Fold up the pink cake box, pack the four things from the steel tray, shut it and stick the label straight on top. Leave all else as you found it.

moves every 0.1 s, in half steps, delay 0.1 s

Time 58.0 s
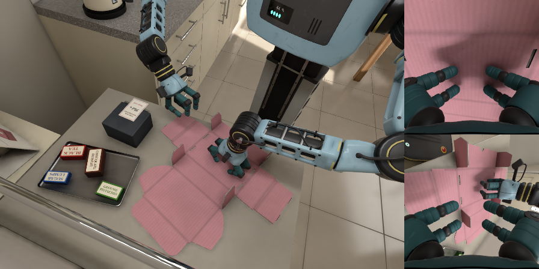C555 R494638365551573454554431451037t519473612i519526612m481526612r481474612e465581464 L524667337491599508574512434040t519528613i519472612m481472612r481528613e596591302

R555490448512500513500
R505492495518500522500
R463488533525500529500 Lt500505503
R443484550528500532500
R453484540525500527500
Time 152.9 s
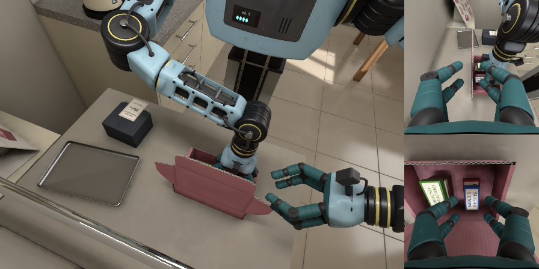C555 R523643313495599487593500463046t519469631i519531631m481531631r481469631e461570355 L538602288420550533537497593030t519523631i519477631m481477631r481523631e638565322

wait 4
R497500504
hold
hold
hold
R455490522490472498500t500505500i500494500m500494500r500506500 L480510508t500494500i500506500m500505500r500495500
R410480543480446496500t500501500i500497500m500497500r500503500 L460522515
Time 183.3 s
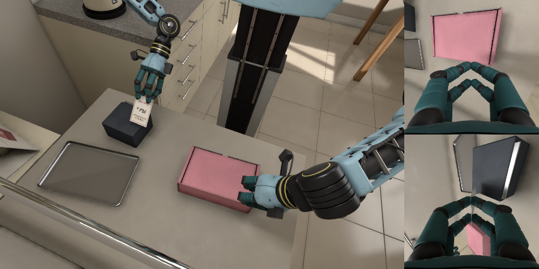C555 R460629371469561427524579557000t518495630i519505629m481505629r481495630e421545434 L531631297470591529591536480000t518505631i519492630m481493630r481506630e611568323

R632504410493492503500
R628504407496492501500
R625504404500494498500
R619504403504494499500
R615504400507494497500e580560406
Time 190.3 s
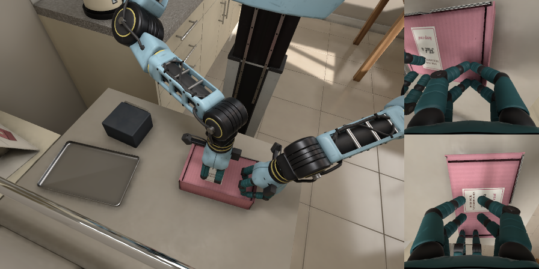C555 R511641318500600500529500596020t518482631i519518631m481518631r481482631e462575376 L536648309470595509591531472000t518504629i519491631m481492631r481504628e620574333

Lt500493496i500516492m500515492r500489495
Lt500486492i500526484m500526484r500479488
R500504502 Lt501483490i500531480m500530480r500475484
R502518511500498500500
R507534518500496500500 L500504502t500483491r500476485
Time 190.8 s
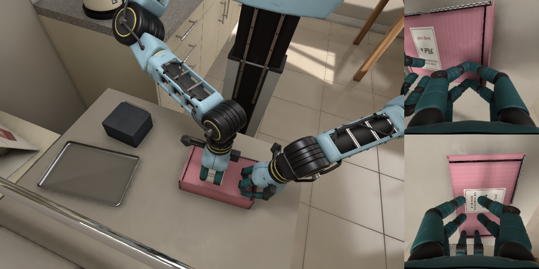C555 R511642318500600500529500596020t518482631i519518631m481518631r481482631e462575376 L536648309470595509591531472000t518502628i519492631m481493631r481502627e620574333

R507538518 Lr500476485
R504532513 Lm500530481
R504520513 Li500531480
R504510521 Lt500483490m500531480r500475485
R506508530
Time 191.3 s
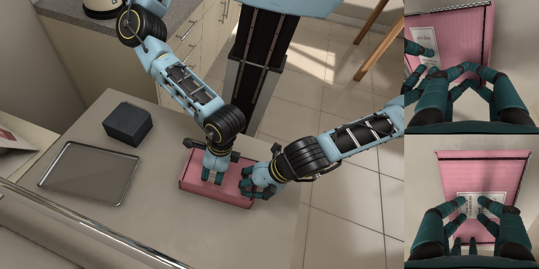C555 R512647320500600500527500596020t519482631i519518631m481518631r481482631e464576377 L536648309470595509591531472000t518501629i519492631m481493631r481502628e620574333

R508510532
R506510532t500503499i500496499m500497499r500504499
R506510532t500507498i500491497m500491497r500509497
R506508534t500510497i500486495m500486495r500515495
R506508532t500509497i500488495m500487495r500513495
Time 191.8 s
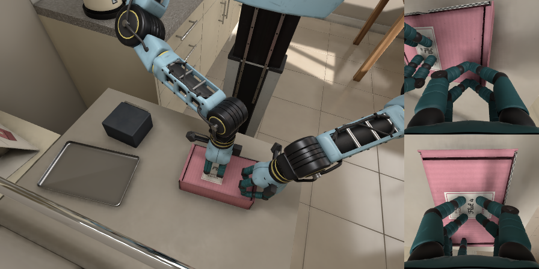C555 R514648326500600499527501596013t518484630i519513629m481513629r481487629e462578380 L536648309470595509591531472000t518501629i519492631m481492631r481501628e620574333

R504506523t500496503i500507503m500507503r500492503 Lt500489494i500524486m500524486r500483490
R502502513t500491504m500511504 Lt500495498i500514493m500514493r500492496
Rt500489504 Lt500501501i500505498m500504498r500502501
Rt500490503r500493502 Lt500502501i500504498
Rt500490503r500493502 Lt501494497i500516492m500516492r500491495
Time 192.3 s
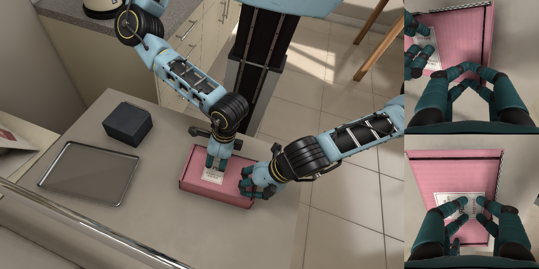C555 R515648330500600500527500596014t519486630i519516631m481517631r481486630e461579382 L536648309470595509591531472000t518502629i519491631m481490632r481502628e620574333

R496500499500500500500t500485503i500506500m500506501r500488502 L501500504t501490495i500522488m500522488r500486492
R492470500t500470501i500518500m500517500r500473501 L506470511500498500500t500498498i500512493m500513493r500495497
R481436502t500468499i500518500m500517500r500471499 L517434518502496500500t500515502i500494499m500494499r500513502
R451418509496500501500t500481498r500483499 L544414515501496504500t500522502i500481500m500481500r500525503e570454497
R419422519493500503500t500501499r500497499 L577416511502498509500t500523502i500479501m500480501r500525503
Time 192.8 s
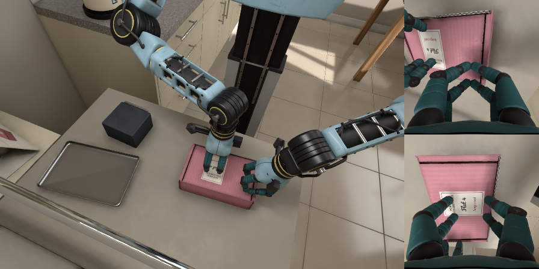C555 R513642329500600500527500596059t519457631i519532632m481532631r481462631e459578382 L537642310470595509591531473003t518509630i519491630m481490630r481507629e622573333

R391438523491500504500t500509501r500504501 L604426502504498511500i500484501
R379446525489500504500t500509501r500505501 L615434496506500513500t500506500i500493500m500493500r500508500
R373450524489500504500t500505500r500503500 L620440491506500513500
R378454521491500502500r500502500 L614444490504500513500
R413466516493500503500 L581458492502500509500
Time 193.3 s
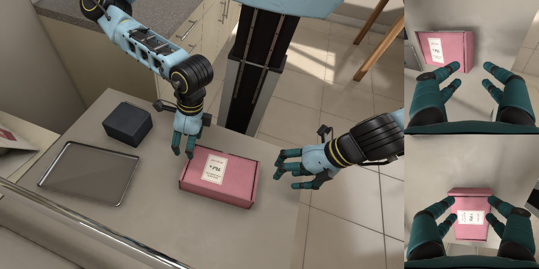C555 R490629333498600492527508596055t519464631i519536631m481535631r481464631e441571392 L559627310462592510588539475039t518528631i519472631m481472631r481528631e643556337

R453482509
hold
R498500502
hold
hold
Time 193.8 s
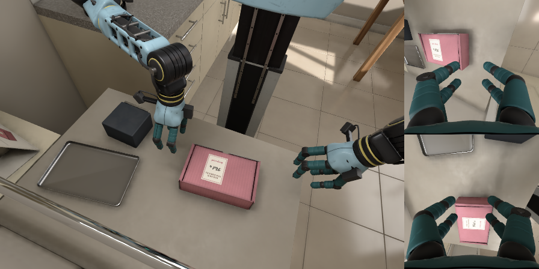C555 R482626334497599490527511596055t519465631i519536631m481535631r481464631e434566398 L567624309459591511587542475040t518528631i519472631m481472631r481528631e651546340

hold
R499500504
R499500504 L499500504
R499500504
hold
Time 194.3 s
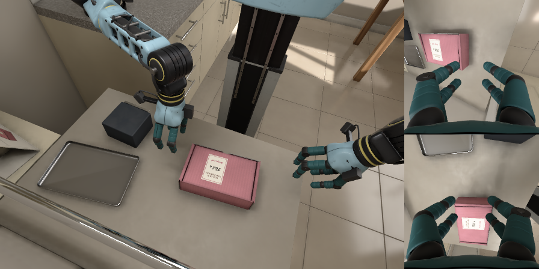C555 R482626335497599490527511596055t519465631i519536631m481535631r481464631e434566398 L567624309459591511587542475040t518528631i519472631m481472631r481528631e651546340

hold
hold
hold
hold
hold
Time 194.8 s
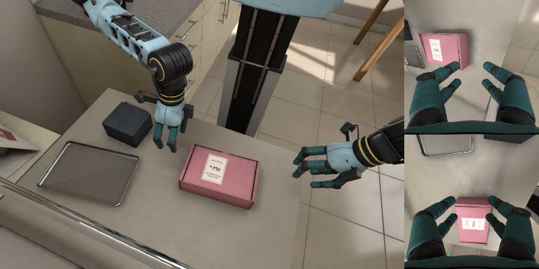C555 R482626335497599490527511596055t519465631i519536631m481535631r481464631e433566398 L567624309459591511587542475040t518528631i519472631m481472631r481528631e651546340

done
